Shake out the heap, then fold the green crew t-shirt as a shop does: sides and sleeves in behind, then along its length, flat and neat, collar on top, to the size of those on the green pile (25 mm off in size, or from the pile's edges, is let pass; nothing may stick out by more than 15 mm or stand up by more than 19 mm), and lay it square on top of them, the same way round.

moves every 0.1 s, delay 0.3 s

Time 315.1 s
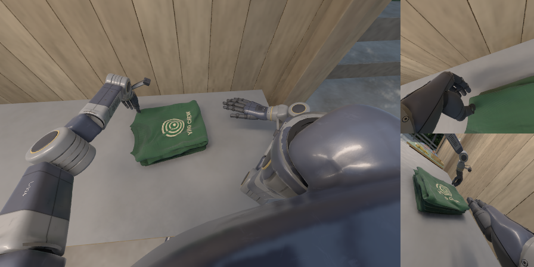C559 R546639357461590520420456541030t556604574i527644597m505653602r482644597l460623585e549628280 L420645381507599488548486413028t515475624i521432625m504432625r488431622l472429609e423576287 E472558

hold
L502497497501501500500t500509500i500491500m500491500r500491500l500491500
L504495496500502499500t500518500i500482500m500483500r500487500l500482500
L506493494500503499500t500519500i500481500m500482500r500482500l501484500
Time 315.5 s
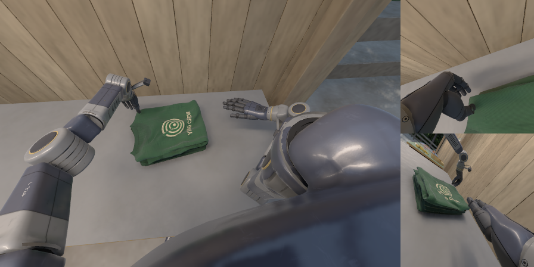C559 R546639357461590520420456541030t556604574i527644597m505653602r482644597l460623585e549628280 L420645381507599488548486413028t515475624i521432625m504432625r488431622l472429609e422576287 E472558

L509491493500504500500m500488500r500487500
L511492491499505500500l500496499
L513492491499505499500
L514495490499504499500
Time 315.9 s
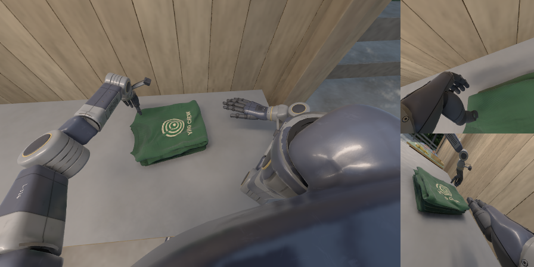C559 R546639357461590520420456541030t556604574i527644597m505653602r482644597l460623585e549628280 L422643380507599488544486411064t515492624i521413625m504414625r488415622l472411609e419577285 E472558

L514498489e493500497
L515499488
L515498488
L515499488
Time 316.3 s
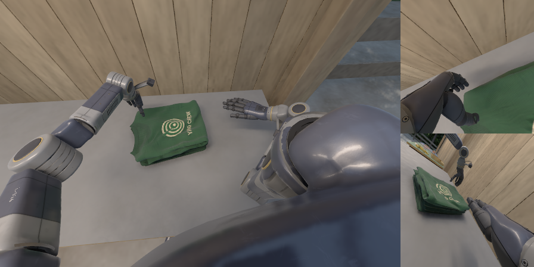C559 R546639357461590520420456541030t556604574i527644597m505653602r482644597l460623585e549628280 L428641376506599486538484409070t515496624i521411625m504411625r487410622l472409608e415577283 E472558

L514500488
L514500488
L513500489
L511501491
